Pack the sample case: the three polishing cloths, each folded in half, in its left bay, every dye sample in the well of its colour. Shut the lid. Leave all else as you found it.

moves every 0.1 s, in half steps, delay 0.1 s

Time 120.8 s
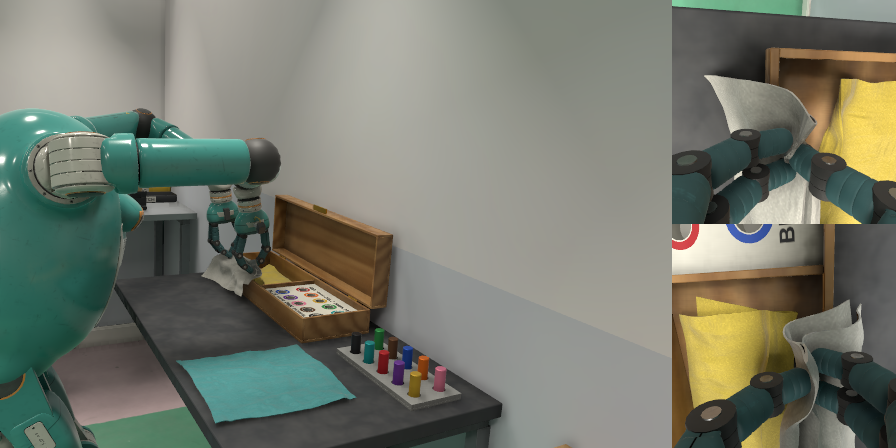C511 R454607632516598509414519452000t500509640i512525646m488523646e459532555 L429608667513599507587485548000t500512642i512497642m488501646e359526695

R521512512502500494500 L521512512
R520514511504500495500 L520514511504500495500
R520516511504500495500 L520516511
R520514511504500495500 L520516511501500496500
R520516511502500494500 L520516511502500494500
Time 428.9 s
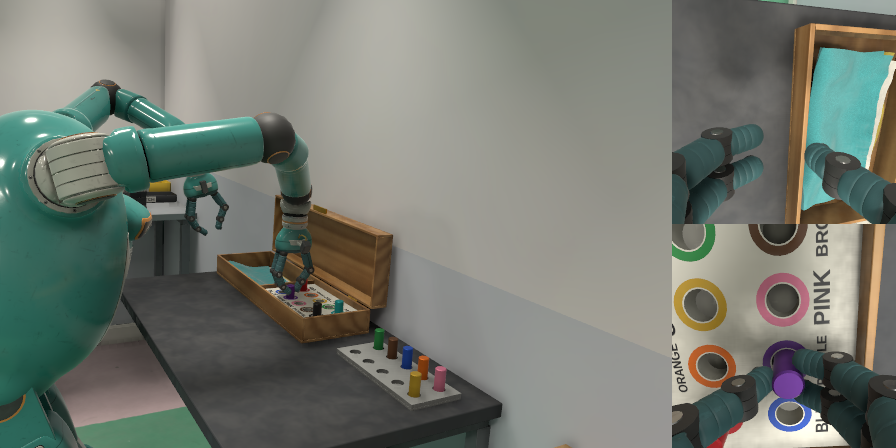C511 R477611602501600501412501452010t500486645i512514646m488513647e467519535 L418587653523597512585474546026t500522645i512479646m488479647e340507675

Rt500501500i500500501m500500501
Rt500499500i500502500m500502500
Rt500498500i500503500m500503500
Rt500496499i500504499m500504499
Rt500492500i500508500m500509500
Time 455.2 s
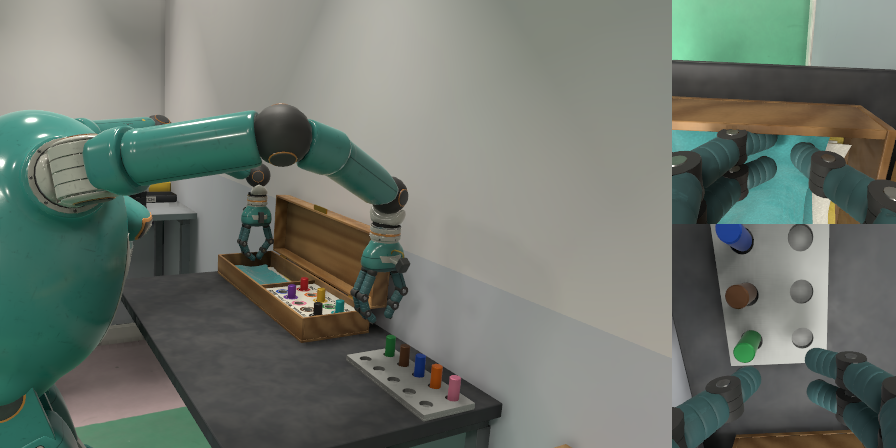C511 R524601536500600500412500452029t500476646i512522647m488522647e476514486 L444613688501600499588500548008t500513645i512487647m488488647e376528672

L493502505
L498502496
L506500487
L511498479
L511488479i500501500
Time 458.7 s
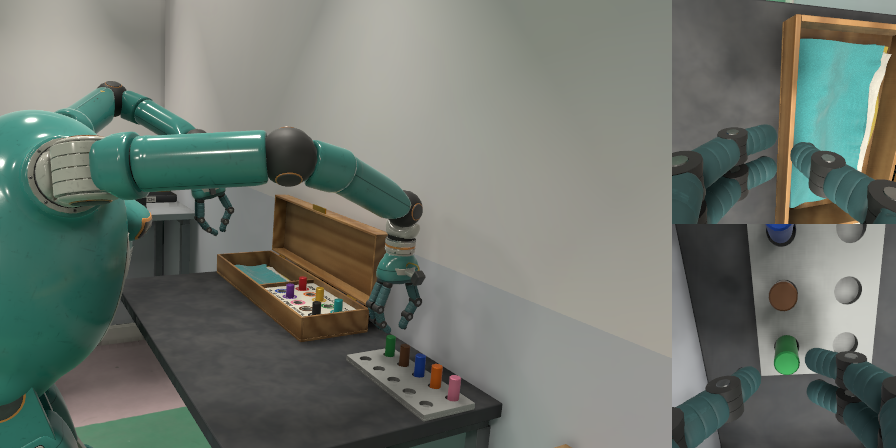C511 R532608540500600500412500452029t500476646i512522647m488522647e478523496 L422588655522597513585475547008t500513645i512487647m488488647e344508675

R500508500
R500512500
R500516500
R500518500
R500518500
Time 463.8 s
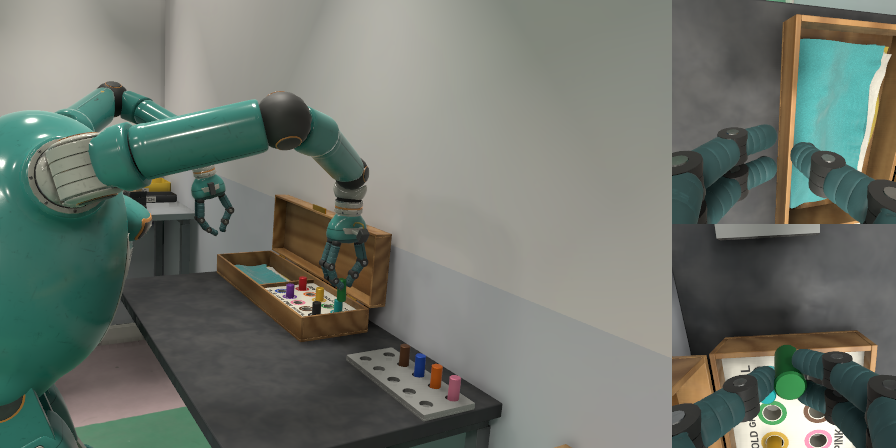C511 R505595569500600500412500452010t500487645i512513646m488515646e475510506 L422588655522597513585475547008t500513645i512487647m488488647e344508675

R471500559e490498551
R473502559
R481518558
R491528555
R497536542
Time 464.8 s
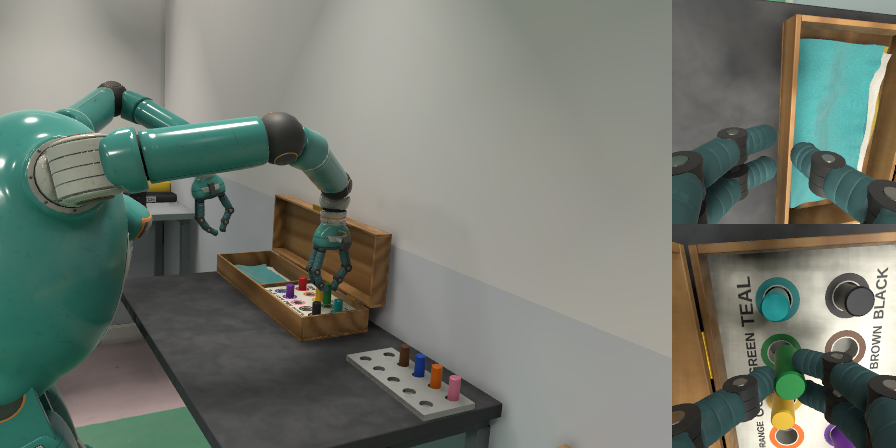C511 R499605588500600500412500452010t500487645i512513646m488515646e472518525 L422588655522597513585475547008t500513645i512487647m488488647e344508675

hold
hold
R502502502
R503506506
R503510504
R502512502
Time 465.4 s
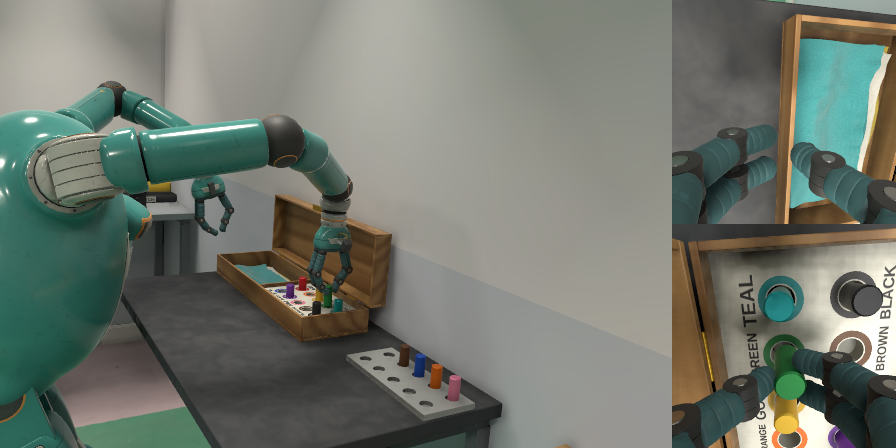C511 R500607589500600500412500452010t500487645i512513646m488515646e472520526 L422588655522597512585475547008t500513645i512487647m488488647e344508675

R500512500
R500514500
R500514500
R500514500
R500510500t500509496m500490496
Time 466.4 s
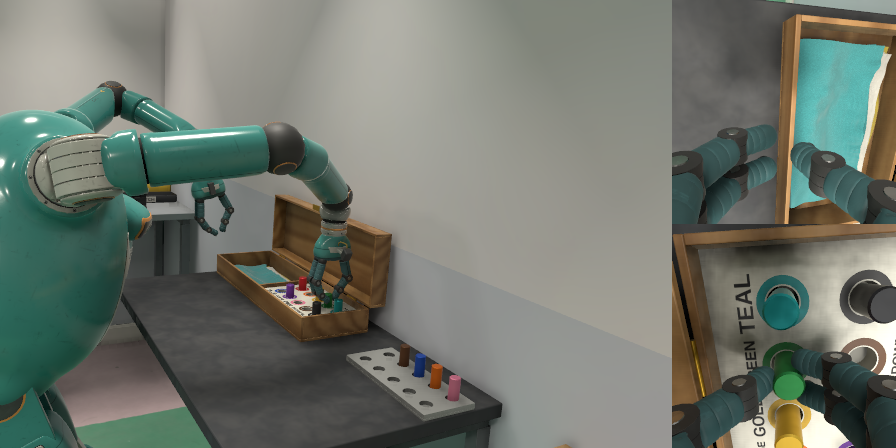C511 R500611589500600500412500452010t500486645i512513646m488514646e472523527 L422588655522597512585475547008t500513645i512487647m488488647e344508675

Rt500505498i500496498m500496498
Rt500501500i500500501m500500501
Rt500499500i500502500m500502500
Rt500498500i500503500m500503500
Rt500496500i500504500m500504500
Rt500492500i500508500m500507500
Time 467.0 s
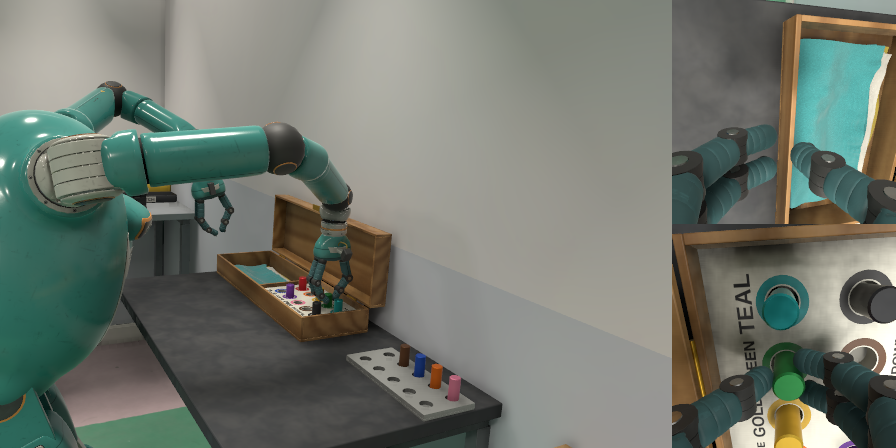C511 R500611589500600500412500452015t500484646i512515646m488517646e472523527 L422588655522597512585475547008t500513645i512487647m488488647e344508675

Ri500506500m500505500
Rm500502500
hold
R500500500
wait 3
Rm500501500
hold
hold
R500490500
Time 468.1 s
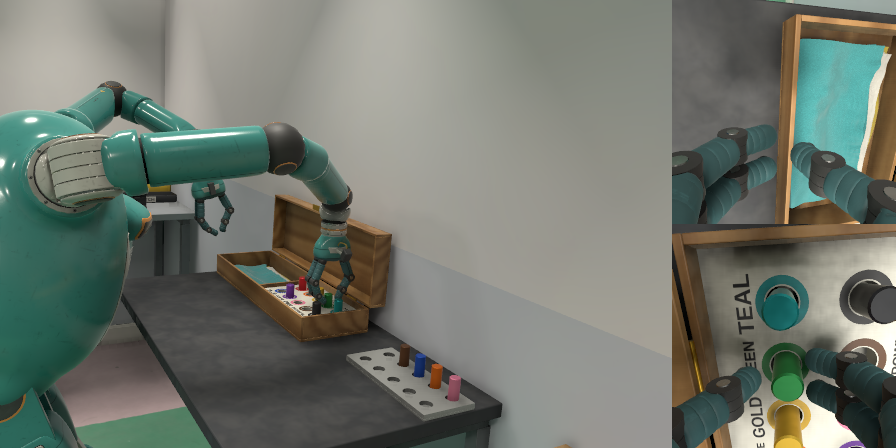C511 R500611589500600500412500452029t500477646i512522647m488522646e472523527 L422588655522597513585475547008t500513645i512487647m488488647e344508675

R500480498
R499468494
R498464482
R501466458
R506472436
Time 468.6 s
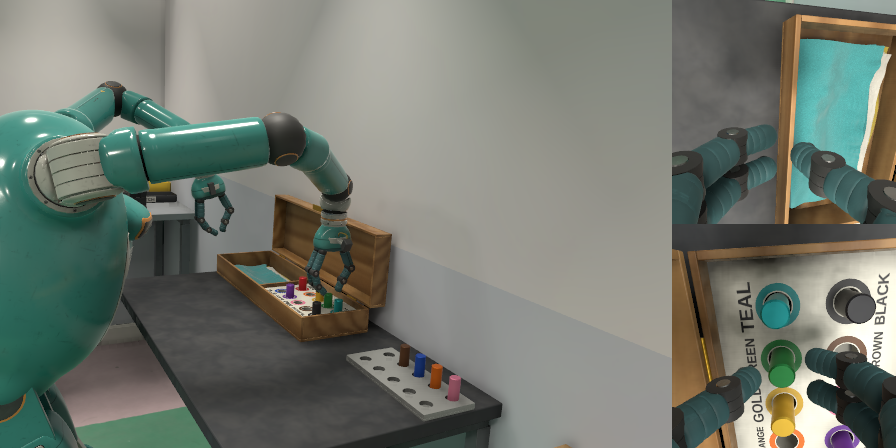C511 R500604585501600500412501452029t500477646i512522647m488522646e473516521 L422588655522597512585475547008t500513645i512487647m488488647e344508675

R517482427
R527488429
R534492432e506488448
R536494434e504490452
R536496434
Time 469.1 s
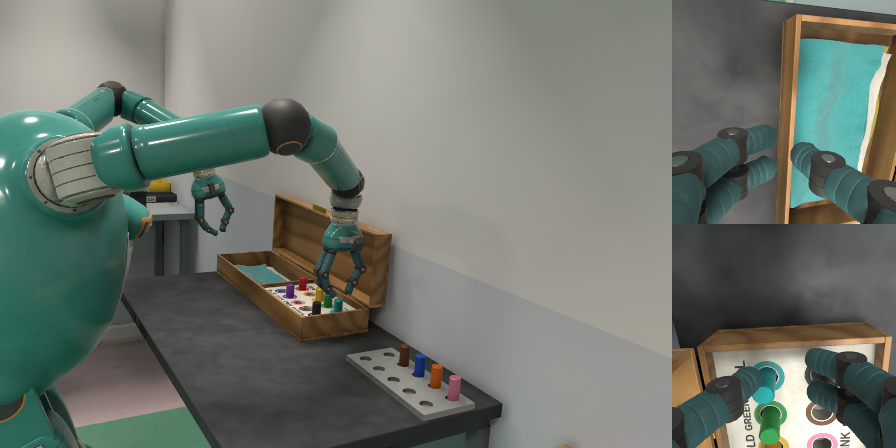C511 R507600566500600501412501452029t500477646i512522647m488522646e475511505 L422588655522597512585474547008t500513645i512487647m488488647e344508675

R536500432
R542498437
R544500439
R545504441
R549504441
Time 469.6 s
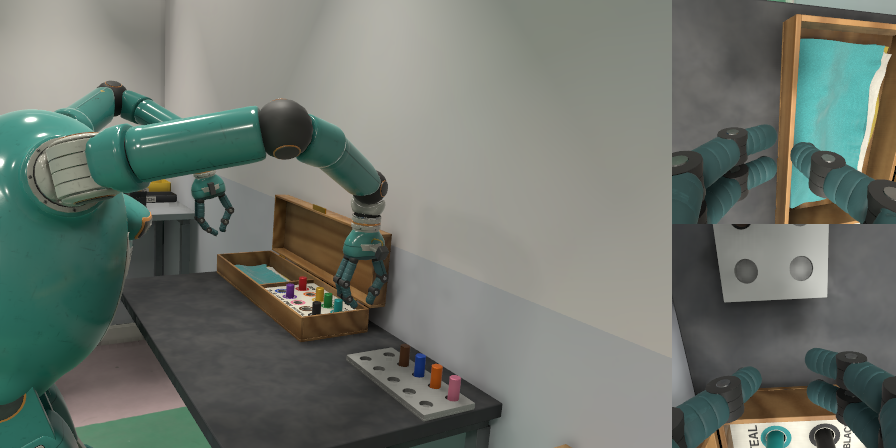C511 R518600548500600500412500452029t500477646i512522647m488522646e476513493 L422588655522597512585475547008t500513645i512487647m488488647e344508675

R553506444
R555508448
R556510450
R556512452
R545522461
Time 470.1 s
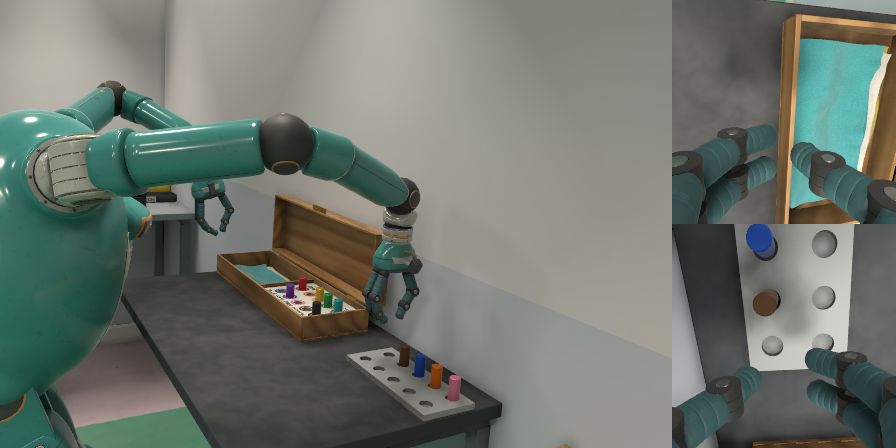C511 R532602534499600500412500452029t500477646i512522647m488522646e477520490 L422588655522597512585475547008t500513645i512487647m488488647e344508675

R534528472
R524526485500500498500
R515520492
R507512495
hold
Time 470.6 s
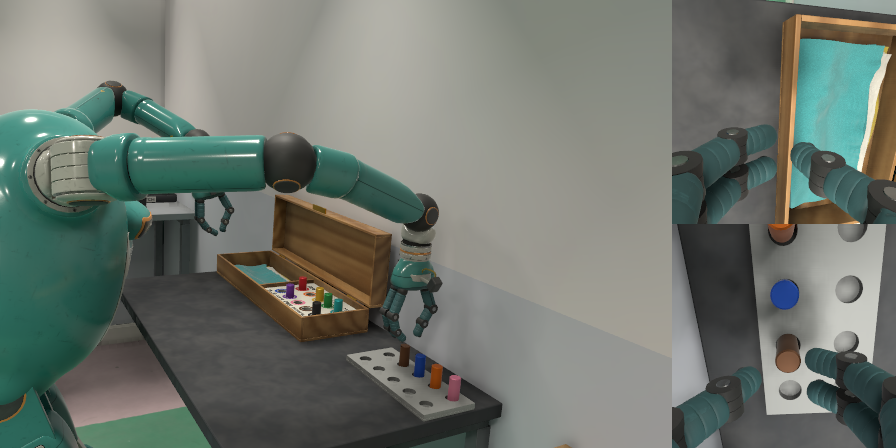C511 R538608530500600500412500452029t500477646i512522647m488522646e478526492 L422588655522597513585475547008t500513645i512487647m488488647e344508675

hold
R500504500
R500506500
R498512500
R498516500
R498520500
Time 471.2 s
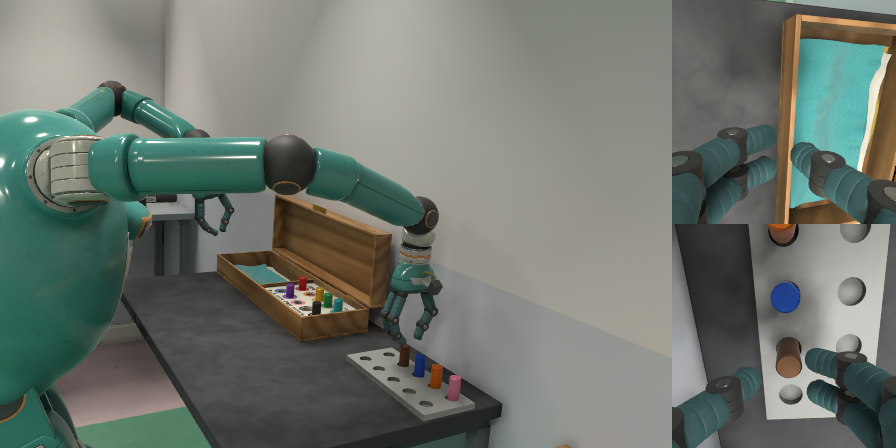C511 R538610529500600500412500452029t500477646i512522647m488522646e478527492 L422588655522597513585475547008t500513645i512487647m488488647e344508675

R500520500
R502518500
R500516500
R500514500
R500510500
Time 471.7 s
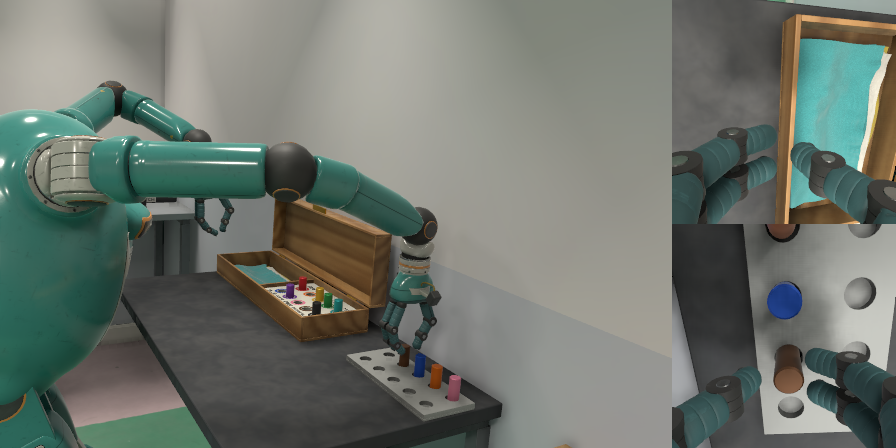C511 R538615529500600500412500452029t500477646i512522647m488522646e479530493 L422588655522597512585475547008t500513645i512487647m488488647e344508675

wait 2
R500500500
hold
Rt500505500i500496500m500496500
Rt500506500i500495500
Rt500506500i500495500m500495500
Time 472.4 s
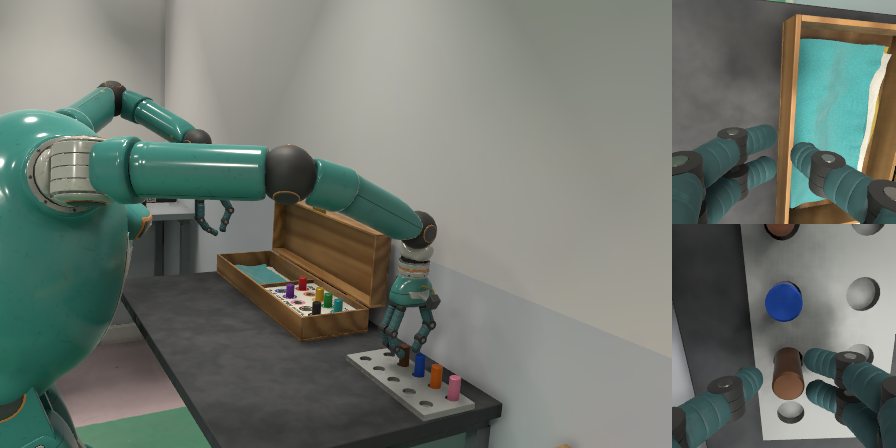C511 R538616529500600500412500452023t500480646i512519647m488520646e479530493 L422588655522597513585475547008t500513645i512487647m488488647e344508675

Rt500506500i500495500m500495500
Rt500506500i500495500m500495500
Rt500506500i500495500m500495500
Rt500501500i500495500m500501500
Rt500505498i500497499m500497499
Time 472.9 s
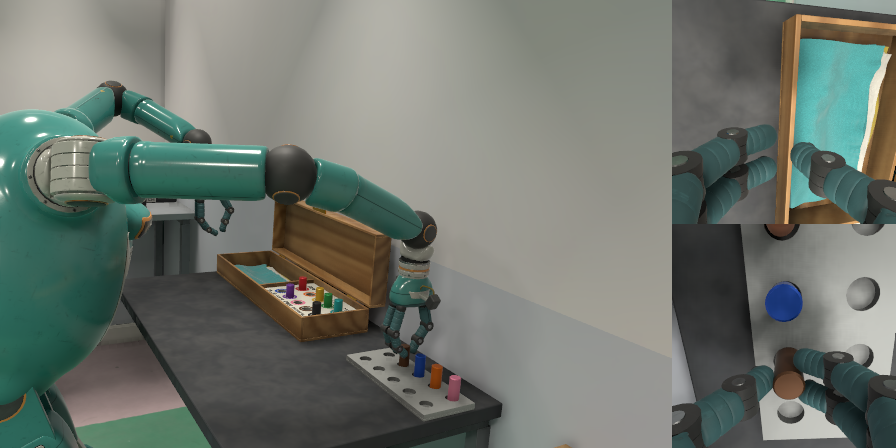C511 R538616529500600500412500452013t500486647i512514647m488516647e479530493 L422588655522597513585475547008t500513645i512487647m488488647e344508675

Rt500509496i500495498m500494498
Ri500495497m500493498
hold
Rt500508497i500493498m500493498
hold
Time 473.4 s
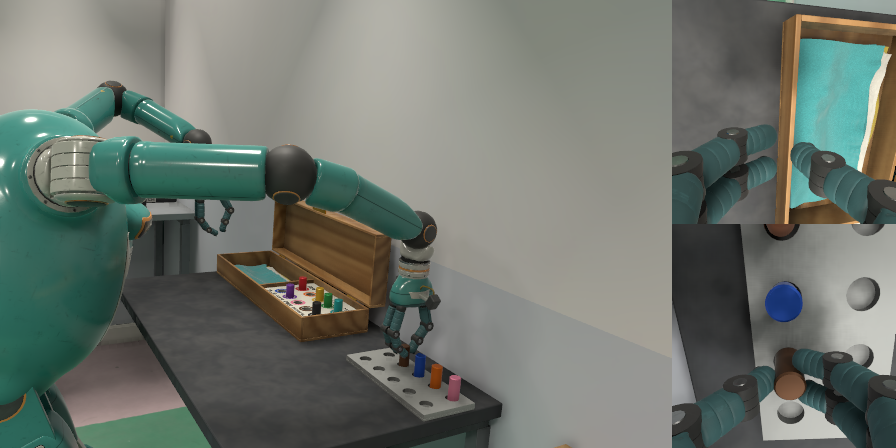C511 R538616529500600500412500452011t500487646i512514647m488515647e479530493 L422588655522597512585475547008t500513645i512487647m488488647e344508675

hold
hold
hold
R500494500
R500488500
R500480500e500480500
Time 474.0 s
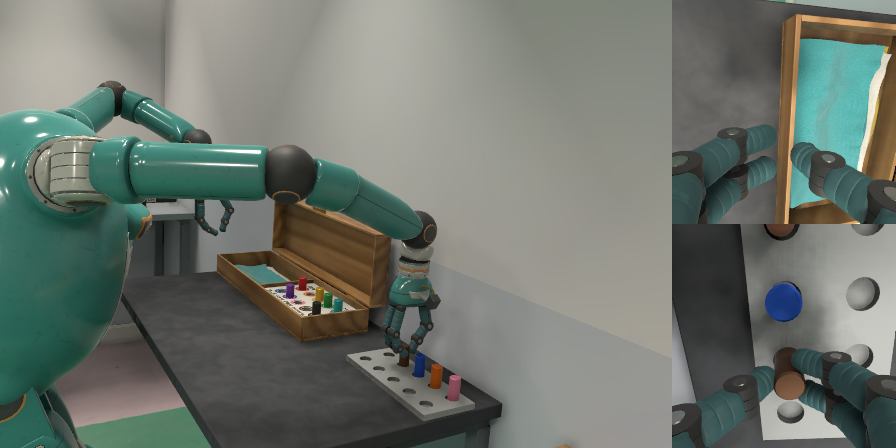C511 R538615529500600500412500452011t500487646i512513647m488515647e479529492 L422588655522597512585475547008t500513645i512487647m488488647e344508675

R500472500
R500462500
R500454500
R498462502
R496472503
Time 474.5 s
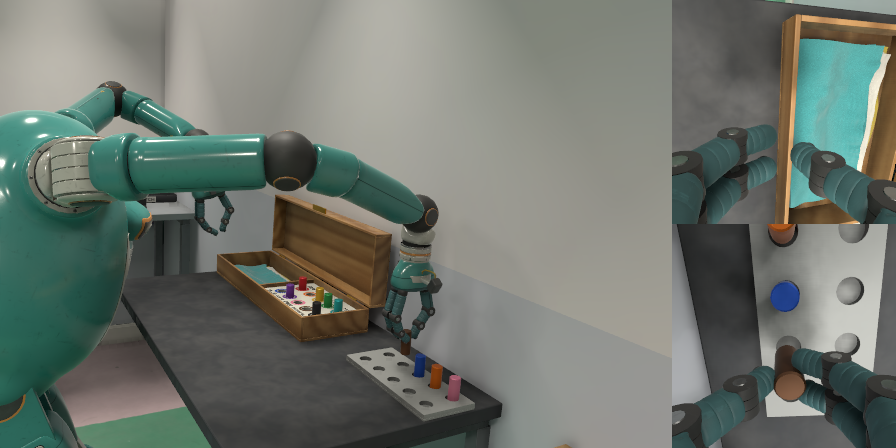C511 R538606530500600500412500452011t500487646i512513647m488515647e478523491 L422588655522597513585474547008t500513645i512487647m488488647e344508675

R491470509
R484462516
R472458529
R461464538
R454478545
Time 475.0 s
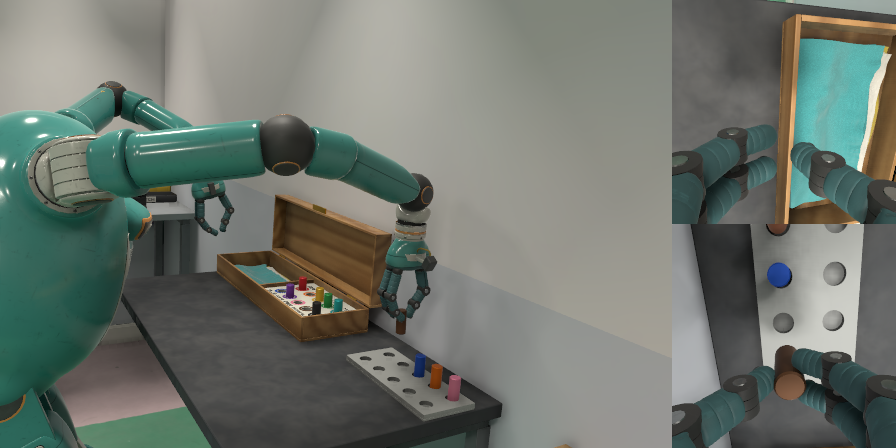C511 R533597534501600500412501452011t500487646i512513647m488515647e477516490 L422588655522597513585475547008t500513645i512487647m488488647e344508675

R452492551
R451500553
R449500552500500502500
R450500550
R450500550e495482526
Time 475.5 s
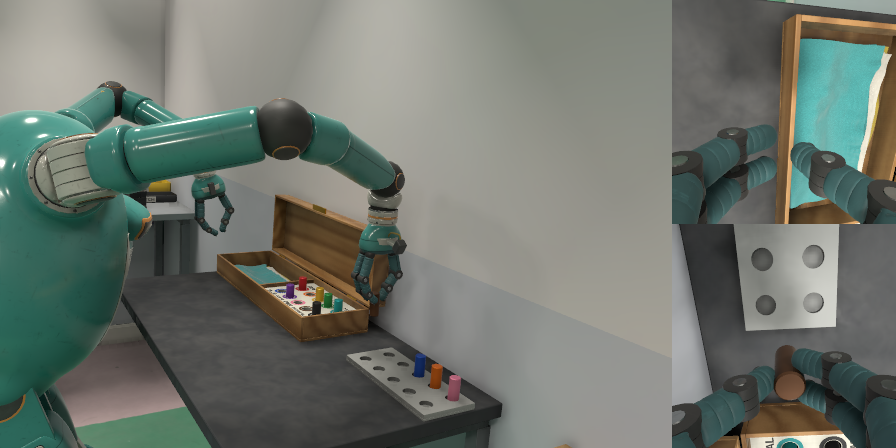C511 R520595548500600500412500452011t500487646i512513647m488515647e476511494 L422588655522597512585475547008t500513645i512487647m488488647e344508675

R450500550
R451500553
R449502552
R452500551
R452500551
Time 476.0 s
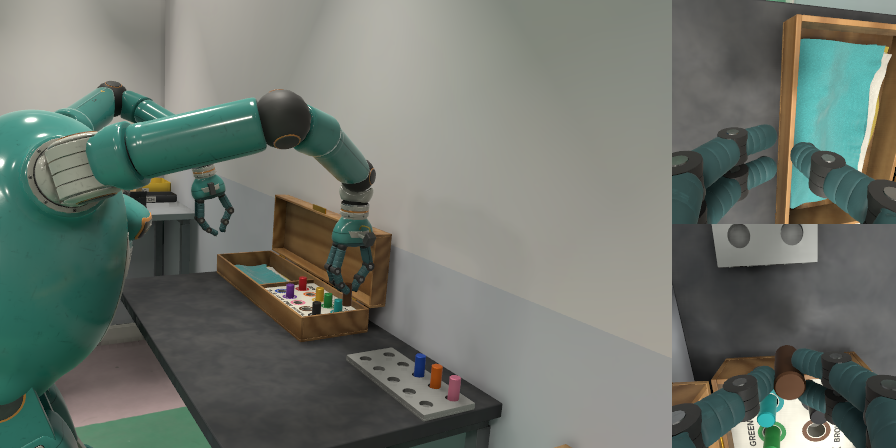C511 R507595562500600500412500452011t500487646i512513647m488515647e475508501 L422588655522597512585475547008t500513645i512487647m488488647e344508675

R450500550
R449500552
R449502552
R452514549
R459524543
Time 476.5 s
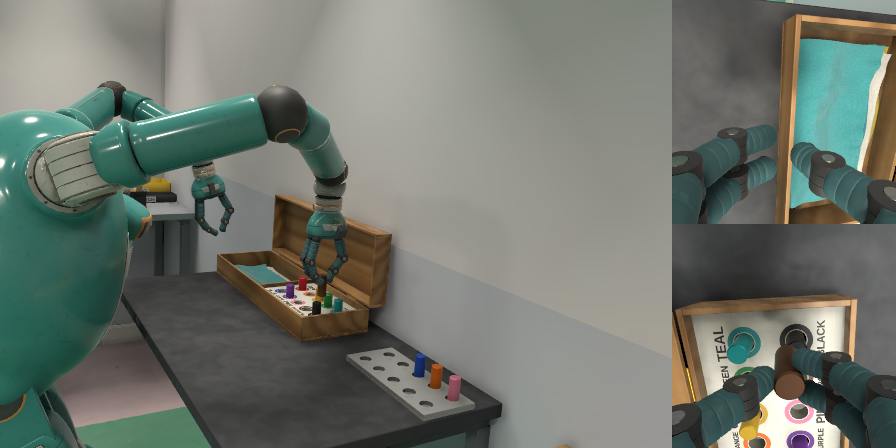C511 R494596576500600500412500452011t500487646i512513647m488515647e473507512 L422588655522597513585475547008t500513645i512487647m488488647e344508675

R468534532
R481538520
R493534509
R498524504
hold
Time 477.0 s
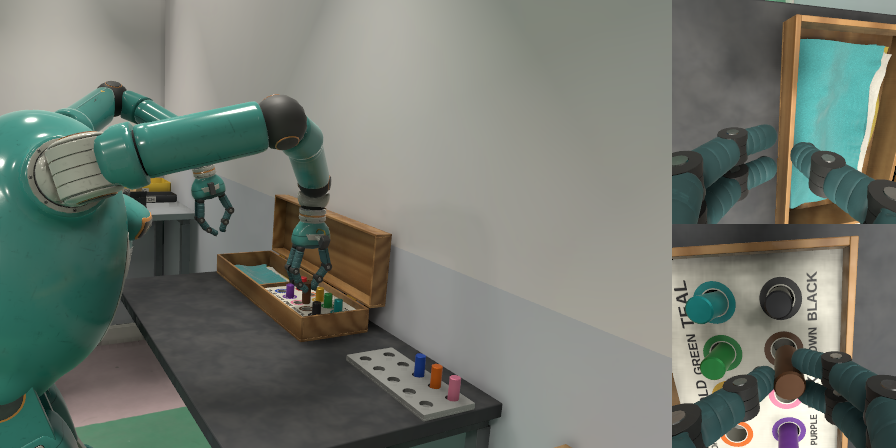C511 R488604582500600500412500452011t500487646i512513647m488515647e473512518 L422588655522597513585475547008t500513645i512487647m488488647e344508675

R500504500
hold
hold
R502502500
R504506500i500493497m500492497
R504510500
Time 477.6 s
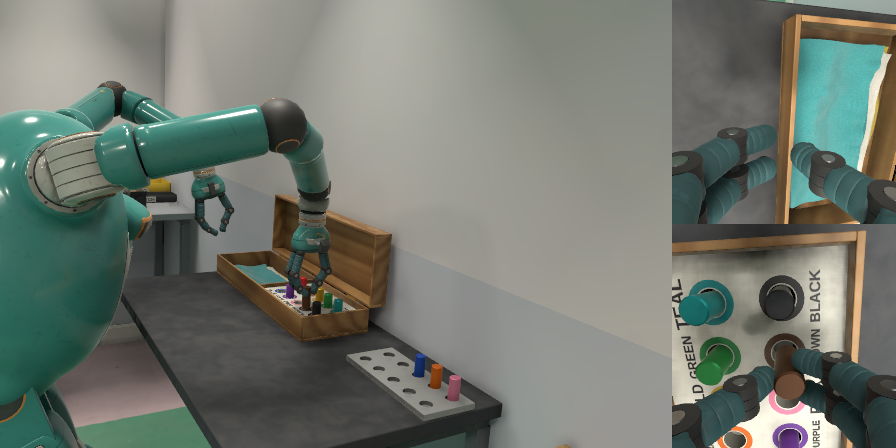C511 R488606582500600500412500452011t500487646i512513647m488515647e473513518 L422588655522597513585475547008t500513645i512487647m488488647e344508675

R502512500
R500512500
R500514498e499502508
R500514498
R500512500
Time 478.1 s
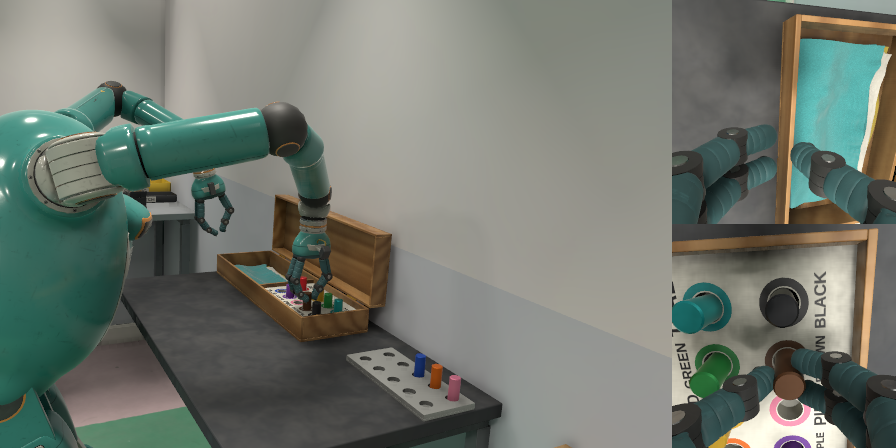C511 R488610582500600500412500452011t500487646i512513647m488515647e473514519 L422588655522597512585475547008t500513645i512487647m488488647e344508675

R500510500
R500510500
hold
hold
Rt500507498i500495498m500494498
Rt500502499i500498499m500498499
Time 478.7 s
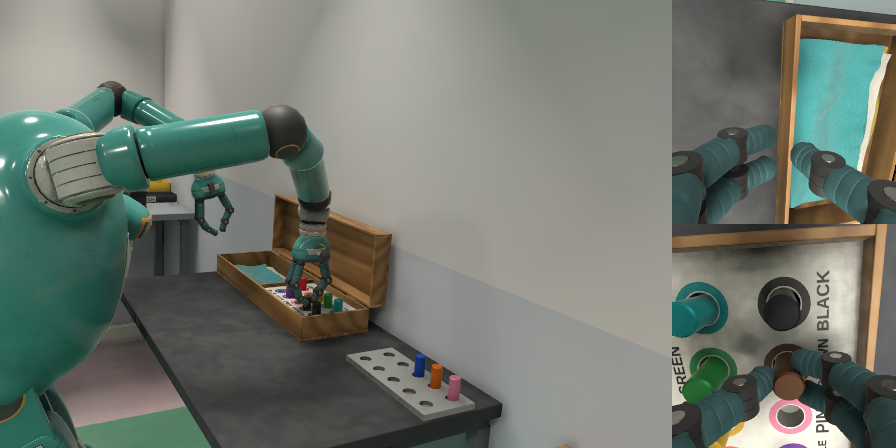C511 R488611582500600500412500452012t500485646i512513647m488516646e473515519 L422588655522597512585475547008t500513645i512487647m488488647e344508675

Rt500499500i500501500m500501500
Rt500498500i500502500m500502500
Rt500497500i500503500m500503500
Rt500496500i500504500m500504500
Rt500492499i500507500m500507500
Rt500494499m500504500
hold
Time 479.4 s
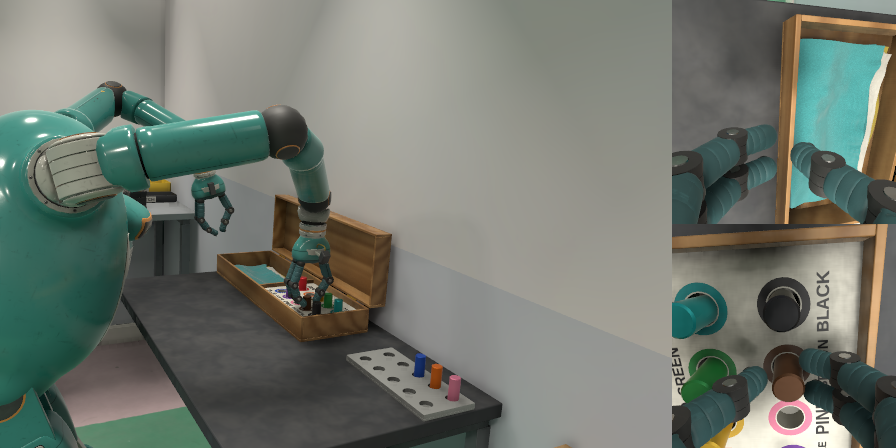C511 R488611582500600500412500452026t500478645i512520647m488522647e473515519 L422588655522597513585475547008t500513645i512487647m488488647e344508675

Rt500499500
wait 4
R500492500
R500480500
R502468496
R509462489
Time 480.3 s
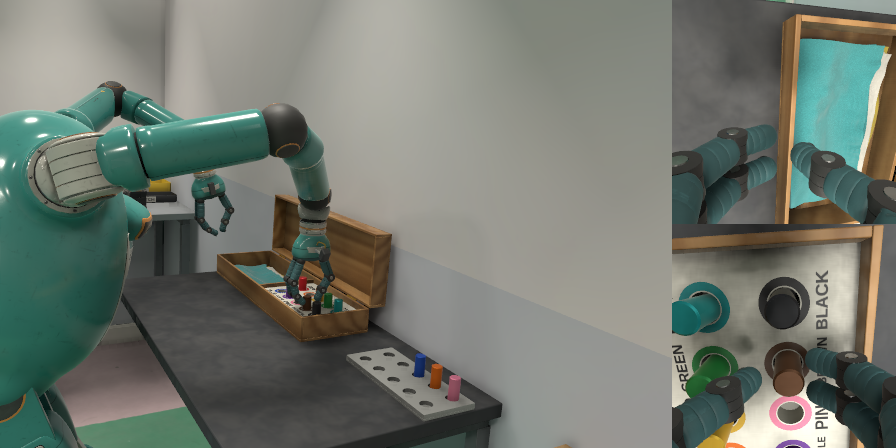C511 R488609582500600500412500452028t500477645i512522647m488522647e473513518 L422588655522597512585475547008t500513645i512487647m488488647e344508675

R525466473
R540474454
R547484445
R549490445
R549494445
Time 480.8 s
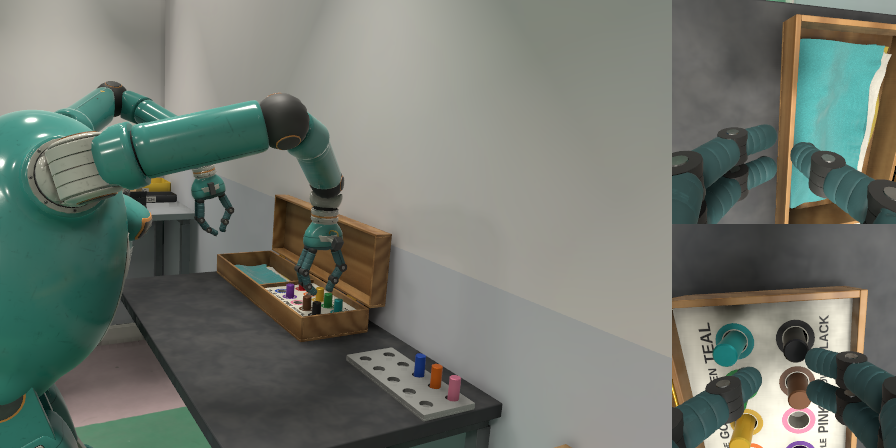C511 R497601572500600501412500452028t500477645i512522647m488522647e475510507 L422588655522597512585475547008t500513645i512487647m488488647e344508675

R549494447
R549494447
R547496445
R547498445
R549498445e501502472
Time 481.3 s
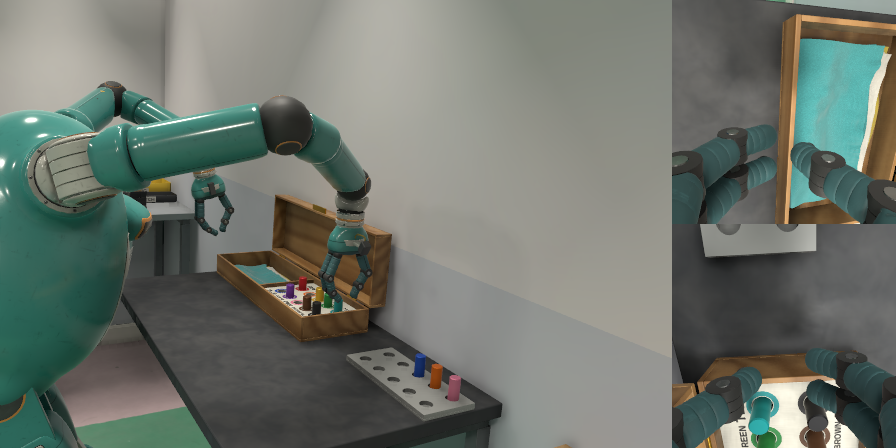C511 R510600557500600500412500452028t500477645i512522647m488522647e476512497 L422588655522597512585475547008t500513645i512487647m488488647e344508675

R549500447
R549500447
R549502445
R547504445
R547504447500500498500
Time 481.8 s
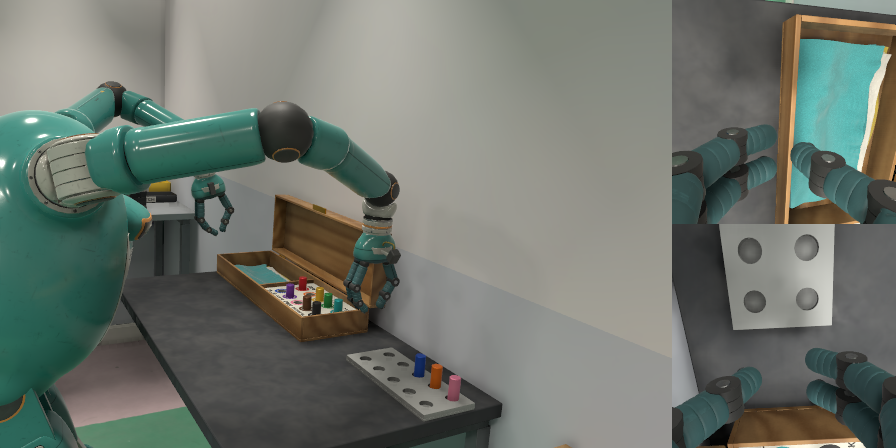C511 R523600543500600500412500452028t500477645i512522647m488522647e477515490 L422588655522597513585474547008t500513645i512487647m488488647e344508675

R549504445
R549506445
R549508445
R547508447
R544510451
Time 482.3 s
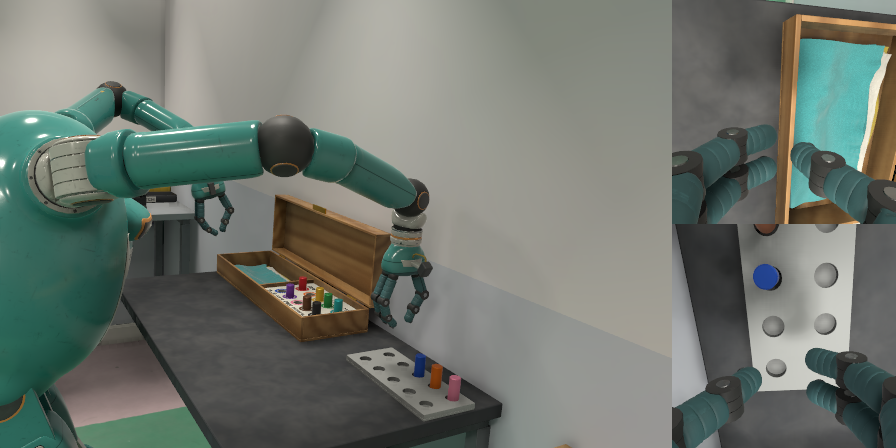C511 R536602528500600500412500452028t500477645i512522647m488522647e478521487 L422588655522597512585475547008t500513645i512487647m488488647e344508675

R537520458
R528530469
R519528480
R511520489
R505510495
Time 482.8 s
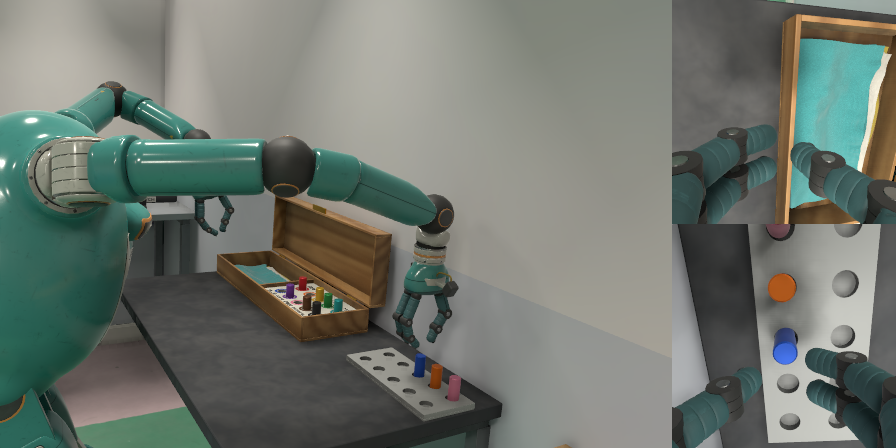C511 R544607519500600500412500452028t500477645i512522647m488522647e479528489 L422588655522597512585475547008t500513645i512487647m488488647e344508675

hold
R500502500
hold
hold
R500502502
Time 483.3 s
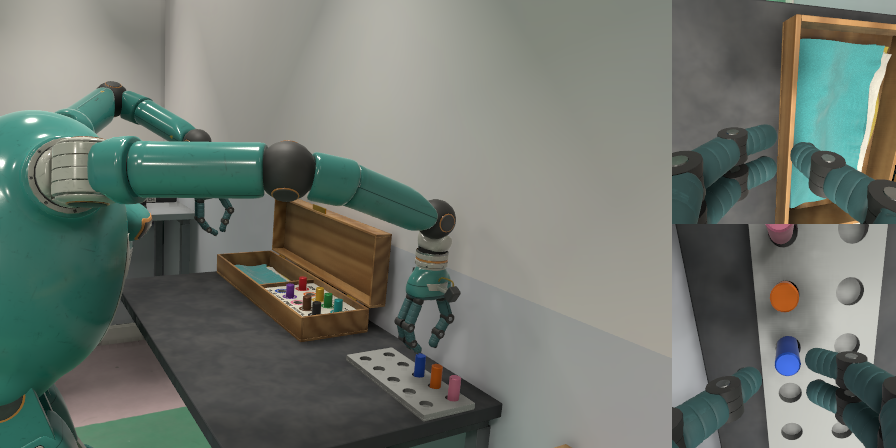C511 R544608518500600500412500452028t500477645i512522647m488522647e479528489 L422588655522597513585475547008t500513645i512487647m488488647e344508675

R500506502
R498512502
R498516502
R498518500
R500518500
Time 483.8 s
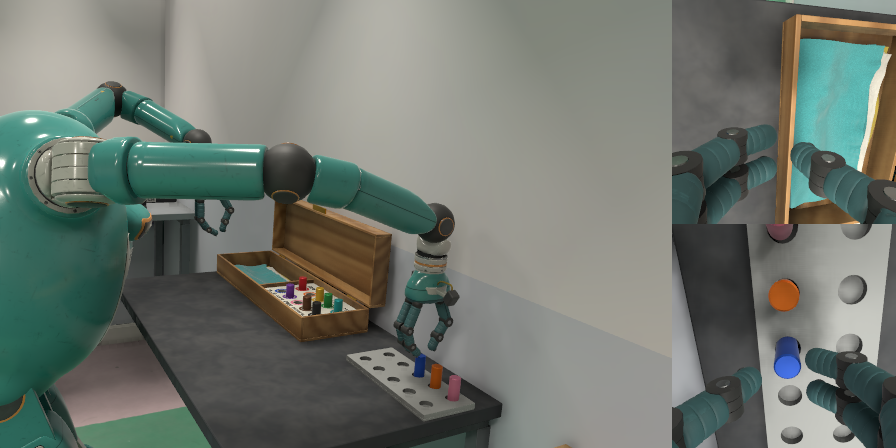C511 R544611519500600500412500452028t500477645i512522647m488522647e479530489 L422588655522597512585475547008t500513645i512487647m488488647e344508675

R500518500
R500518500
R500514500
R500510500
hold
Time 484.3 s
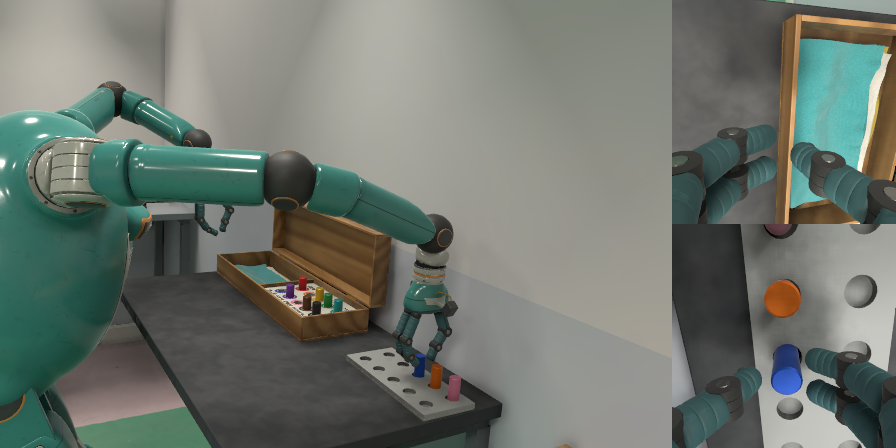C511 R544616519500600500412500452028t500477645i512522647m488522647e479533490 L422588655522597512585475547008t500513645i512487647m488488647e344508675

hold
hold
Rt500505500i500495500m500495500
hold
Rt500505500i500495500m500495500
Rt500505500i500495500m500495500
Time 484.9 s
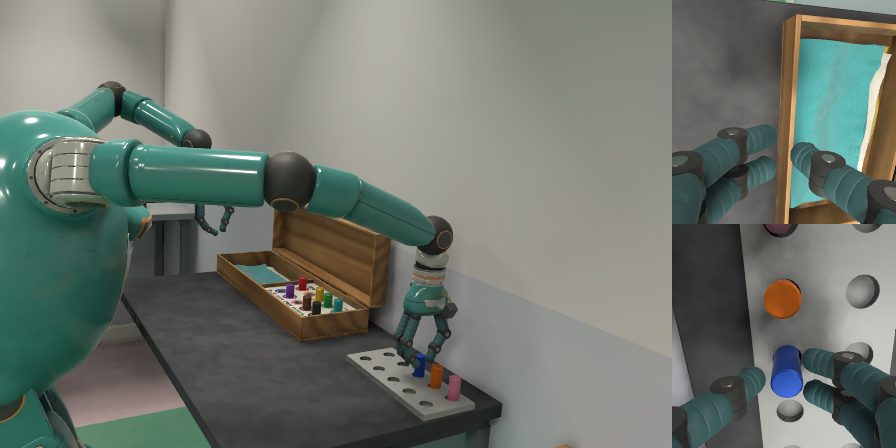C511 R544616519500600500412500452020t500481645i512518647m488518647e479533490 L422588655522597512585475547008t500513645i512487647m488488647e344508675

Rt500505500i500495500m500495500
Rt500505500i500495500m500495500
Rt500499500i500500499m500495500
Rt500503499i500497499m500498499
Rt500507497i500494498m500496498
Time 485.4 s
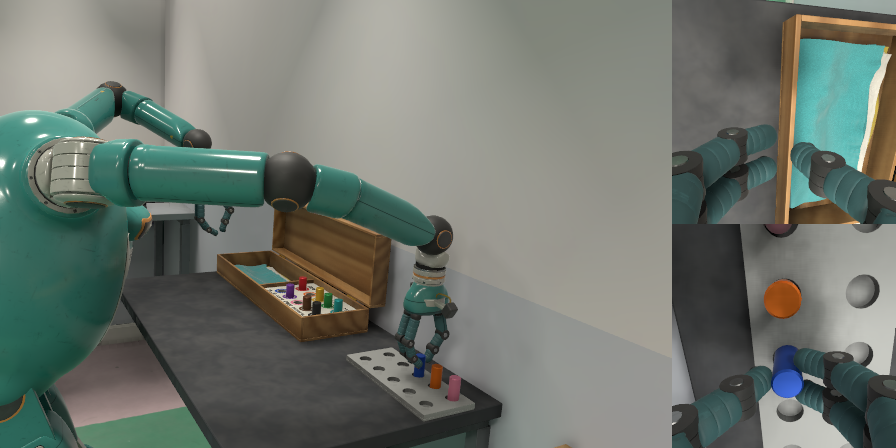C511 R544616519500600500412500452014t500484646i512515647m488513647e479533490 L422588655522597512585475547008t500513645i512487647m488488647e344508675

Rt500511495i500492497m500495497
Rt500508497i500494498
Rt500508497i500494498m500495498
hold
Ri500493498
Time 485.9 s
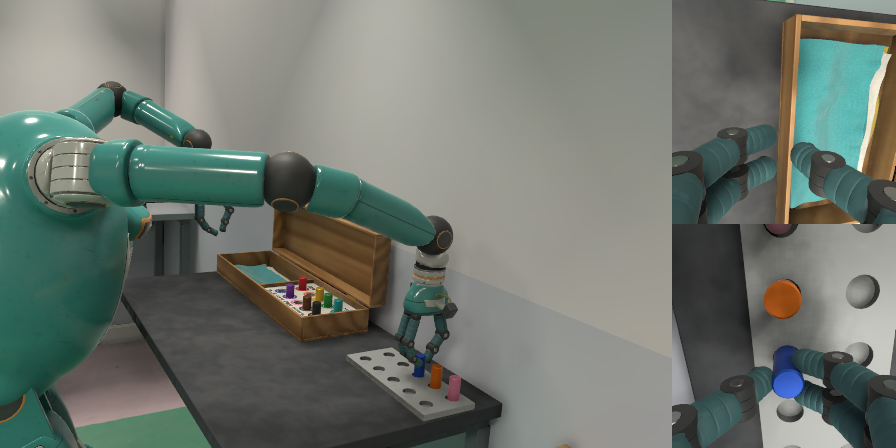C511 R544616519500600500412500452011t500486645i512514647m488513646e479533490 L422588655522597513585475547008t500513645i512487647m488488647e344508675

Rt500508497
Rm500494498
hold
Rt500509497
Ri500492497
R500498500
R500492500m500493498
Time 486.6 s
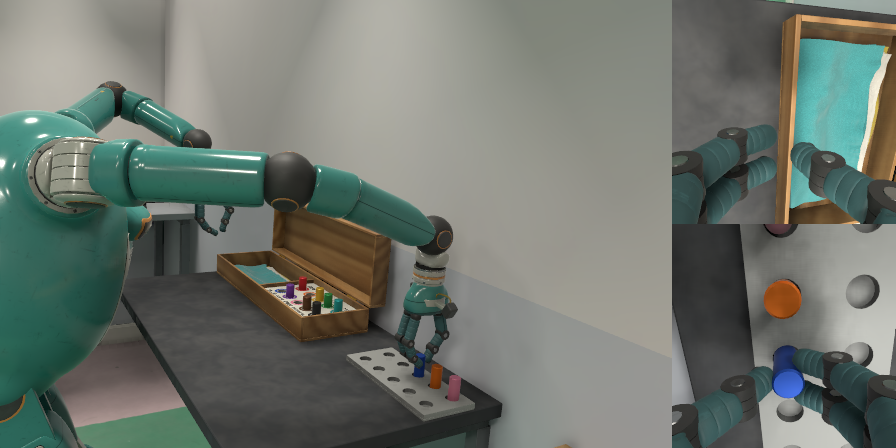C511 R544616519500600500412500452011t500486645i512514647m488513646e479533490 L422588655522597512585475547008t500513645i512487647m488488647e344508675

R500484500t500509496
R500476500t500510496
R500466500i500491497
R500456500m500493497
R500458500e496470498
